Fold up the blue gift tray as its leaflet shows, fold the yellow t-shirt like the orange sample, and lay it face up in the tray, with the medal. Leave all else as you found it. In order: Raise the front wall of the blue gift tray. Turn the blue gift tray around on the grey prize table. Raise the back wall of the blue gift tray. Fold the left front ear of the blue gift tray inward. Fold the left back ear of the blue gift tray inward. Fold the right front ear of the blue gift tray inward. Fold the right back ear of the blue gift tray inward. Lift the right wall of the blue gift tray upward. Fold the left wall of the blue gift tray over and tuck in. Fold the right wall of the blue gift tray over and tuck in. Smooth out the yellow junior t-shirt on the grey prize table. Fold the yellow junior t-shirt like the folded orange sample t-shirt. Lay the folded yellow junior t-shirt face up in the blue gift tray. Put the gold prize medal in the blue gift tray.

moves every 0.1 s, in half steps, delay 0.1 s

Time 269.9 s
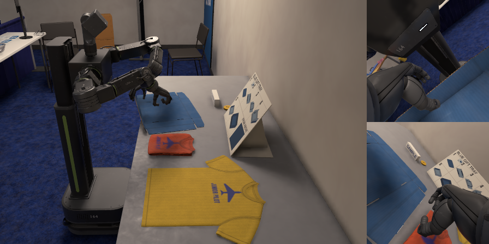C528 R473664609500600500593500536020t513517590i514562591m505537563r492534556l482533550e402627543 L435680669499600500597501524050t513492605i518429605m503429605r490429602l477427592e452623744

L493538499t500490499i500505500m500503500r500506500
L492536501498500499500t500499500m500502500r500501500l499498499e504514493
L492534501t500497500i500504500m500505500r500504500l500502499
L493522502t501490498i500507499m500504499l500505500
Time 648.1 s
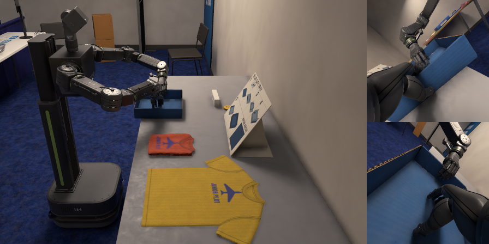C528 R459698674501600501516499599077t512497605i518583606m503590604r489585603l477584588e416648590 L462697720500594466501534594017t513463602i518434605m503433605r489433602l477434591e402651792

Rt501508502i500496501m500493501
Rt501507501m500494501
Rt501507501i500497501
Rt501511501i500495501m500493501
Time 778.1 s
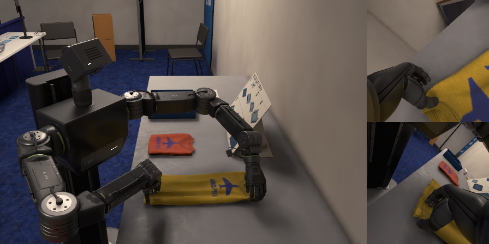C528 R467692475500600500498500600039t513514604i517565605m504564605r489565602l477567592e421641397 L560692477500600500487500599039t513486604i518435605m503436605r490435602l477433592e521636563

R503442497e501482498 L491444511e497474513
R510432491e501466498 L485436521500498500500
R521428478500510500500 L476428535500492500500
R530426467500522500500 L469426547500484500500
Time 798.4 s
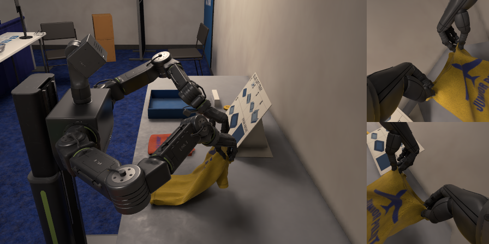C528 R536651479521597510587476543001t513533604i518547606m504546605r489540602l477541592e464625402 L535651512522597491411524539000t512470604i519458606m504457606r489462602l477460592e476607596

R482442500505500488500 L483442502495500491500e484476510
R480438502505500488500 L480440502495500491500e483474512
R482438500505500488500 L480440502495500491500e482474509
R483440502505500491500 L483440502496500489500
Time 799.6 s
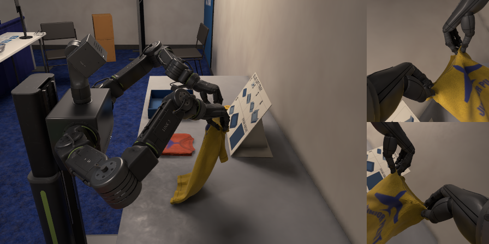C528 R528622479538591518581458540001t513533604i518548606m504546605r489540602l477541592e458618399 L528622512539590483417543537000t512470604i519457606m504457606r489462602l477460592e468597601

R486438501506500489500 L486438501495500491500e483478502
R489438501506500489500 L489438501495500491500e483478502
R492438501506500489500 L490438502495500488500
R493438499505500488500 L493438502495500488500
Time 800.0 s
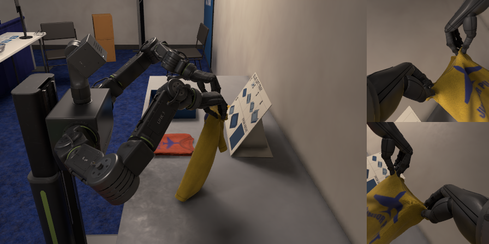C528 R526610479544587522578450539001t513533604i518548606m504546606r489540602l477541592e457614399 L526609512545587480420549535000t512469604i519457606m504457606r489462602l477460592e464592602

R494438501505500488500 L493440502495500488500
R494438501505500488500 L493438502495500488500
R494438501506500489500 L493438502496500489500
R494438501506500489500 L493438502496500489500
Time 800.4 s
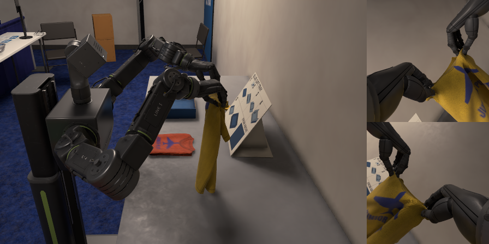C528 R526600479549584524575445537001t513533604i518548606m504546606r489540602l477541592e457612400 L525600512550583478424555534000t512469604i519457606m504457606r489462602l477460592e463591602

R494438501505500488500 L496438502496500489500
R494438501505500488500e498480506 L496438502495500488500e487484497
R493438502505500488500 L493438502493500489500
R492438501506500489500t505536478 L493438502495500488500
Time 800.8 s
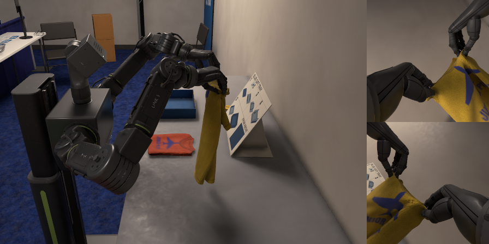C528 R526590479554580527571439536001t513534604i518548606m504546606r489540602l477541592e457609401 L525589512555580476427561532000t512469604i519457606m504457607r489462602l477460592e461588601

R492438501506500489500 L493438502495500488500
R494442501506500489500 L495442503495500488500
R497460500505500491500 L496460502
L496478502
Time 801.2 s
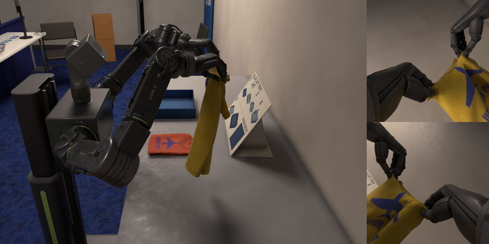C528 R525579479559575530567434534001t513534604i518548606m504547606r489540602l477541592e457606403 L525579512561575473432566530000t512469604i519457606m504457607r489462602l477460592e459586600

hold
hold
R496498502
hold
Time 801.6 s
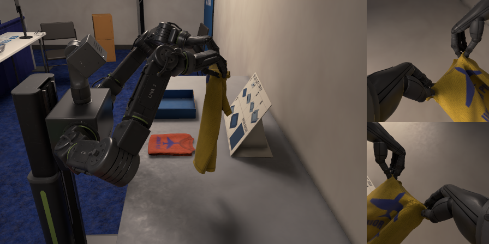C528 R525578479560574530566433533001t513534604i518548606m504547606r489539602l477541592e457606403 L525578512561574473432567530000t512469604i519457606m504457607r489462602l477460592e459585600

hold
hold
hold
hold
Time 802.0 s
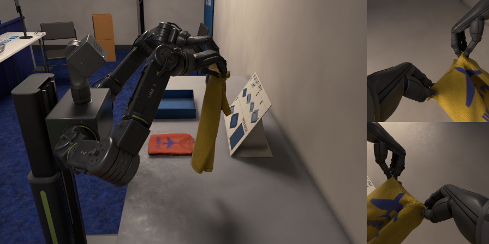C528 R525578479560574530566433533001t513534604i518548606m504547606r489539602l477541592e457606403 L525578512561574473432567530000t512469604i519457606m504457607r489462602l477460592e459585600

hold
hold
hold
hold
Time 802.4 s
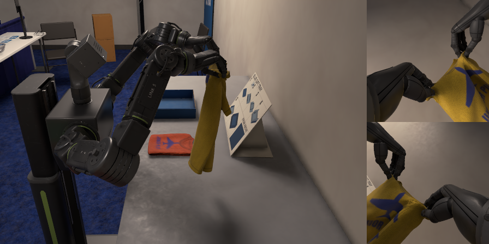C528 R525578479560574530566433533001t513534604i518548606m504547606r489540602l477541592e457606403 L525578512561574473432567530000t512469604i519457606m504457607r489462602l477460592e459585600

hold
hold
hold
hold
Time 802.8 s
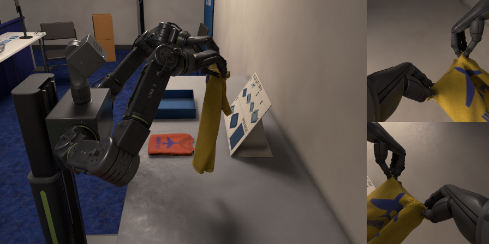C528 R525578479560574530566433533001t513534604i518548606m504547606r489540602l477541592e457606403 L525578512561574473432567530000t512469604i519457606m504457607r489462602l477460592e459585600

hold
hold
hold
hold
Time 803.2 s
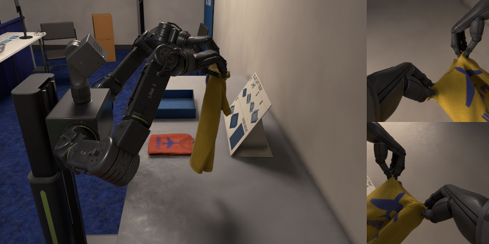C528 R525578479560574530566433533001t513534604i518548606m504547606r489540602l477541592e457606403 L525578512561574473432567530000t512469604i519457606m504457607r489462602l477460592e459585600

hold
hold
hold
hold
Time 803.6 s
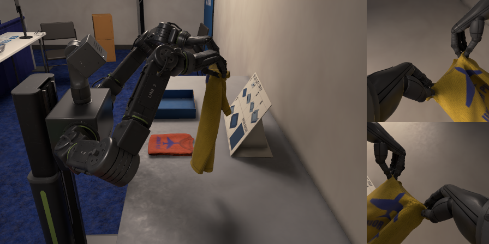C528 R525578479560574530566433533001t513534604i518548606m504547606r489539602l477541592e457606403 L525578512561574473432567530000t512469604i519457606m504457607r489462602l477460592e459585600

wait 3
R497498500 L497498503
R498498499497502500500 L498498506
R498498496 L499498507
R498498496 L498498509
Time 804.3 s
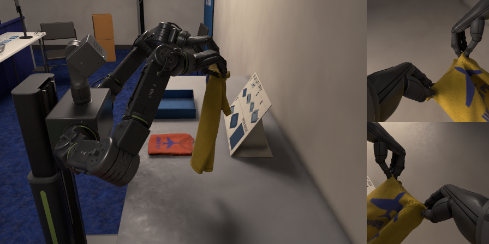C528 R525578479560574530566433533001t513534604i518548606m504547606r489540602l477541592e457606403 L525578513561574473432567530000t512469604i519457606m504457607r489462602l477460592e459585600

R498496496
hold
Ri498475488
hold
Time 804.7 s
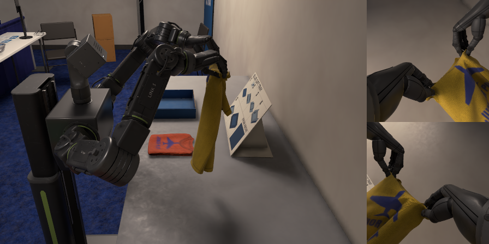C528 R525577478560575529567433533001t513534604i518549606m504547606r489539602l477541592e457605403 L525577513561574473432567530000t512469604i519457606m504457607r489462602l477460592e459586601

hold
Rm500487493
Rr500499500
hold
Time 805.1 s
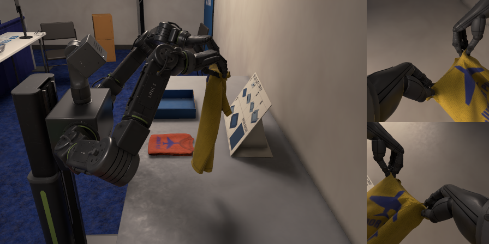C528 R525577478560575529567433533001t513534604i518549607m501546606r489539602l477541592e457605403 L525577513561574473432567530000t512469604i519457606m504457607r489462602l477460592e459586601

hold
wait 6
B499504500
B497510500
B495516500
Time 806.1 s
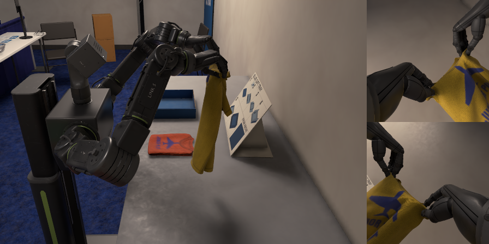C528 R525578478560574529567433533001t513534604i518549607m500546606r489538602l477541592e456605405 L525578514561574473432567530000t512469604i519457606m504457607r489462602l477460592e458586602

B493521500
B491527500
B489533499
B487538499
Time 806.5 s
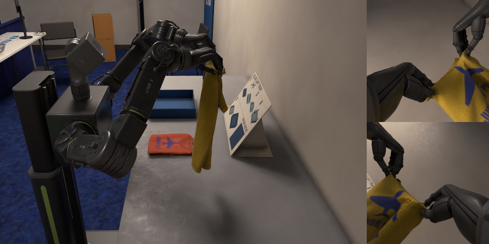C528 R522577487560574529567433533001t513534604i518549607m500546606r489538602l477541592e454605412 L522577522561574473432567530000t512469604i519457606m504457607r489462602l477460592e455586610

B486543500
R496498505 B484548500
B483552499
B481556499
